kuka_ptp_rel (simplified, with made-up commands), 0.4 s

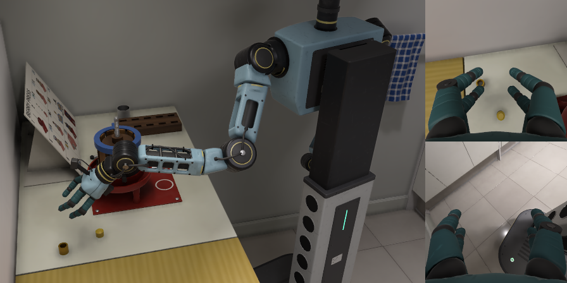R joints 27 14 -125 58 -113 66 133, 43 -235 602, -51 -47 -72, -56 82 -13, 112, tips 19 -66 131, 19 66 131, -19 66 131, -19 -66 131. L joints -35 24 78 87 45 -54 84, 110 802 952, 34 64 -69, 89 -45 2, 43, tips 18 29 131, 19 -29 131, -19 -30 131, -19 30 131. Torso joints 787. Base. Camera -1047 1082 1857, 72 -46 -52, -52 -85 3

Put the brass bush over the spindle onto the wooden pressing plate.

R: PTP_REL {A1 -0.01, A2 0.04, A3 -0.01, A4 0.01, A5 -0.02, A6 -0.06, A7 -0.03}
L: PTP_REL {A1 5.19, A2 5.63, A3 -1.20, A4 -14.52, A5 -6.70, A6 5.34, A7 3.90}
